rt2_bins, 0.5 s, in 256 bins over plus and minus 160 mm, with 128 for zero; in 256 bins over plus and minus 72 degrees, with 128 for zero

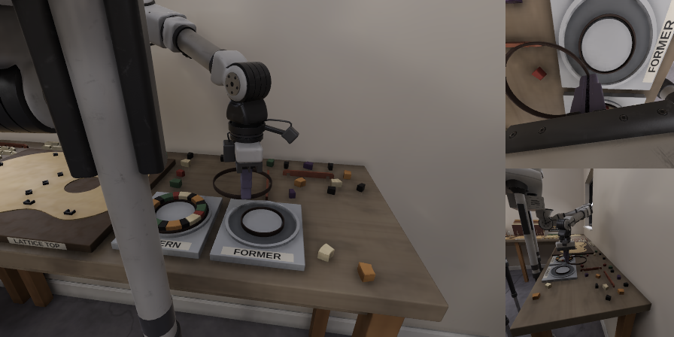R 318 -314 933, 1 0 -100, -100 1 -1, 2. Base. Camera -157 -253 1220, 89 -14 -44, -14 -99 2

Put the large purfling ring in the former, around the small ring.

0 54 107 116 128 128 128 255 128 128 128
